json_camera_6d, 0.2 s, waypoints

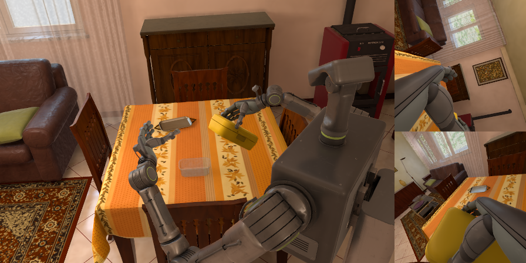R 150 -47 1601, -66 75 -3, -40 -32 86, 114, tips 18 -21 143, 25 130 146, 5 131 146, -15 132 142, -33 127 120. L -128 -18 1289, 63 -64 45, 68 18 -71, 114, tips 18 31 137, 25 -142 137, 5 -143 137, -15 -143 133, -34 -140 109. Camera 1214, -5 -83 -55
{"right": {"position": [0.150, -0.047, 1.601], "rotation": [-0.638, -0.573, -0.515, -0.404, -0.320, 0.857], "gripper": 0.114, "thumb": [0.018, -0.021, 0.143], "index": [0.025, 0.130, 0.146], "middle": [0.005, 0.131, 0.146], "ring": [-0.015, 0.132, 0.142], "little": [-0.033, 0.127, 0.120]}, "left": {"position": [-0.128, -0.018, 1.289], "rotation": [-0.374, -0.748, -0.548, 0.684, 0.176, -0.708], "gripper": 0.114, "thumb": [0.018, 0.031, 0.137], "index": [0.025, -0.142, 0.137], "middle": [0.005, -0.143, 0.137], "ring": [-0.015, -0.143, 0.133], "little": [-0.034, -0.140, 0.109]}}

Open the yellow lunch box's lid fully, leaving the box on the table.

{"right": {"position": [0.104, -0.069, 1.556], "rotation": [-0.498, -0.723, -0.478, -0.441, -0.263, 0.858], "gripper": 0.114, "thumb": [0.012, 0.009, 0.147], "index": [0.025, 0.109, 0.151], "middle": [0.005, 0.119, 0.148], "ring": [-0.014, 0.123, 0.144], "little": [-0.032, 0.122, 0.123]}, "left": {"position": [-0.126, 0.048, 1.316], "rotation": [-0.419, -0.749, -0.513, 0.649, 0.148, -0.746], "gripper": 0.114, "thumb": [0.018, 0.031, 0.136], "index": [0.025, -0.142, 0.137], "middle": [0.005, -0.143, 0.137], "ring": [-0.015, -0.144, 0.133], "little": [-0.034, -0.140, 0.109]}}
